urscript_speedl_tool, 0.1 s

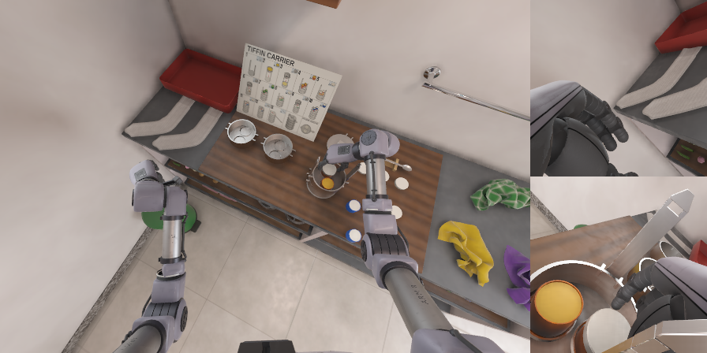R 260 742 326, -2 100 0, -98 -2 18, 40, tips 15 9 125, 24 83 126, 5 44 69, -11 41 62, -27 38 56. L -389 681 271, -16 97 20, 57 25 -78, 32, tips 15 -23 124, 23 -71 125, 5 -70 125, -13 -70 122, -33 -71 109. Base. Camera 856, 0 93 36, 100 0 0

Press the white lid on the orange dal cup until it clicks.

speedl(in_tool([-0.002, 0.001, -0.017, 0.00, 0.00, 0.00]), a=5) # right
rq_move(151) # right
set_thumb([0.000, 0.000, 0.000]) # right
set_index([0.000, 0.000, 0.000]) # right
set_middle([0.000, -0.004, 0.013]) # right
set_ring([0.001, -0.002, 0.011]) # right
set_little([0.000, 0.000, 0.000]) # right
speedl(in_tool([0.000, 0.000, 0.000, 0.00, 0.00, 0.00]), a=5) # left
rq_move(169) # left
set_thumb([0.000, 0.000, 0.000]) # left
set_index([0.000, 0.000, 0.000]) # left
set_middle([0.000, 0.000, 0.000]) # left
set_ring([0.000, 0.000, 0.000]) # left
set_little([0.000, 0.000, 0.000]) # left
set_base([0.000, 0.000, 0.00])
